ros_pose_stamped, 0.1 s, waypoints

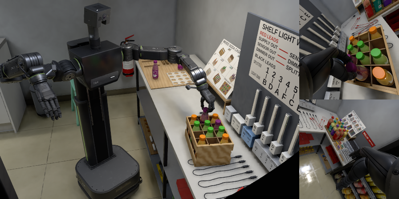R 500 -443 1251, 0 0 -100, 100 -1 0, 81, tips 13 -10 103, 18 89 104, 3 90 105, -11 90 102, -24 88 86. L 670 310 1011, 0 0 -100, -100 0 0, 24, tips 13 -18 105, 20 -55 105, 5 -55 106, -9 -36 47, -18 -35 42. Base. Camera 1377 -682 1806, -66 54 -52, 64 77 -1
right_pose: {position: {x: 0.4999, y: -0.4425, z: 1.2514}, orientation: {x: -0.710, y: -0.704, z: 0.000, w: 0.002}}
right_gripper: {position: 0.0806}
right_thumb: {thumb_x: 0.0126, thumb_y: -0.0104, thumb_z: 0.1033}
right_index: {index_x: 0.0177, index_y: 0.0890, index_z: 0.1043}
right_middle: {middle_x: 0.0033, middle_y: 0.0896, middle_z: 0.1053}
right_ring: {ring_x: -0.0105, ring_y: 0.0899, ring_z: 0.1022}
right_little: {little_x: -0.0236, little_y: 0.0879, little_z: 0.0858}
left_pose: {position: {x: 0.6703, y: 0.3095, z: 1.0108}, orientation: {x: 0.708, y: -0.706, z: -0.002, w: 0.001}}
left_gripper: {position: 0.0239}
left_thumb: {thumb_x: 0.0125, thumb_y: -0.0185, thumb_z: 0.1045}
left_index: {index_x: 0.0201, index_y: -0.0547, index_z: 0.1053}
left_middle: {middle_x: 0.0051, middle_y: -0.0552, middle_z: 0.1055}
left_ring: {ring_x: -0.0089, ring_y: -0.0357, ring_z: 0.0468}
left_little: {little_x: -0.0184, little_y: -0.0354, little_z: 0.0425}
base: {forward: 0.0000, left: 0.0000, turn_left: 0.000}

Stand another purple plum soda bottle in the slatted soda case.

right_pose: {position: {x: 0.4996, y: -0.4433, z: 1.2514}, orientation: {x: -0.707, y: -0.707, z: 0.000, w: 0.000}}
right_thumb: {thumb_x: 0.0125, thumb_y: -0.0103, thumb_z: 0.1033}
left_pose: {position: {x: 0.6694, y: 0.3091, z: 0.9640}, orientation: {x: 0.708, y: -0.706, z: 0.001, w: 0.002}}
left_gripper: {position: 0.0090}
left_thumb: {thumb_x: 0.0136, thumb_y: -0.0315, thumb_z: 0.1015}
left_index: {index_x: 0.0190, index_y: -0.0473, index_z: 0.1034}
left_middle: {middle_x: 0.0049, middle_y: -0.0486, middle_z: 0.1032}
left_ring: {ring_x: -0.0091, ring_y: -0.0359, ring_z: 0.0465}
left_little: {little_x: -0.0179, little_y: -0.0346, little_z: 0.0429}
base: {forward: 0.0003, left: -0.0003, turn_left: -0.001}
